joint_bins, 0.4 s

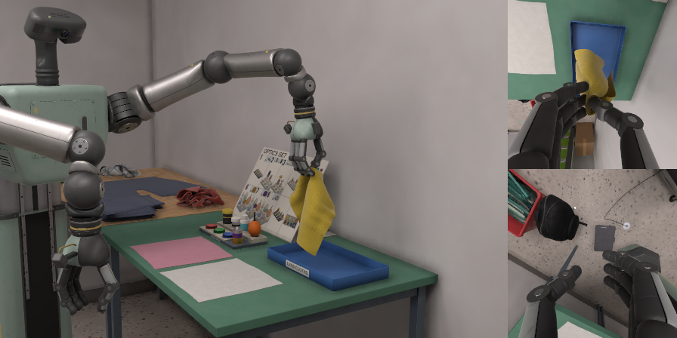R joints 102 27 -117 68 -73 17 -76, 647 -251 104, 0 1 -100, -89 -46 0, 33, tips 0 -26 145, 23 24 147, 0 25 147, -23 24 147. L joints 123 35 -133 55 -82 29 -4, 660 459 291, 11 7 -99, 28 95 10, 0, tips 0 4 142, 23 -14 147, 0 -13 149, -23 -14 146. Torso joints 716. Base. Camera 1634 -844 566, -67 73 -17, 74 68 0

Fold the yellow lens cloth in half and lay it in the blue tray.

128 128 128 128 128 128 128 69 128 128 128 128 128 128 128 128 128 128 128 128 147 128 119 146 131 129 140 0 128 128 128 128 128 128 128 129 128 128 128 128 129 128 128 128
